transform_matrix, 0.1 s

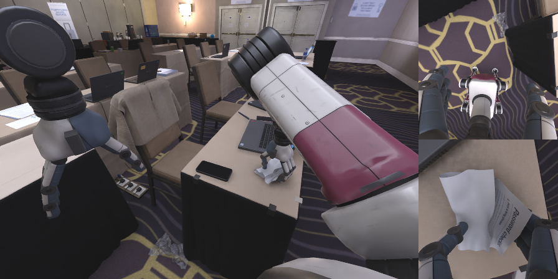R 467 -579 18, -3 -1 -100, -100 -9 3, 67, tips 0 -44 145, 23 41 147, 0 40 146, -23 40 147. L 531 -21 270, 0 0 -100, 0 -100 0, 126, tips 0 76 145, 23 -74 147, 0 -74 147, -23 -74 147. Camera 218 -53 520, 67 -50 -55, -60 -80 0
right matrix: 0.087 -0.996 -0.026 0.467 -0.996 -0.087 -0.007 -0.579 0.005 0.027 -1.000 0.018; gripper: 0.067; thumb: 0.000 -0.044 0.145; index: 0.023 0.041 0.147; middle: 0.000 0.040 0.146; ring: -0.023 0.040 0.147
left matrix: 1.000 0.001 0.001 0.531 0.001 -1.000 0.000 -0.021 0.001 0.000 -1.000 0.270; gripper: 0.126; thumb: 0.000 0.076 0.145; index: 0.023 -0.074 0.147; middle: 0.000 -0.074 0.147; ring: -0.023 -0.074 0.147

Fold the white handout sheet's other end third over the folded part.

right matrix: 0.088 -0.995 -0.051 0.470 -0.996 -0.087 -0.010 -0.579 0.006 0.051 -0.999 0.018; gripper: 0.059; thumb: 0.000 -0.039 0.145; index: 0.023 0.037 0.147; middle: 0.000 0.037 0.147; ring: -0.023 0.037 0.147
left matrix: 1.000 0.001 0.001 0.531 0.001 -1.000 0.000 -0.022 0.001 0.000 -1.000 0.269
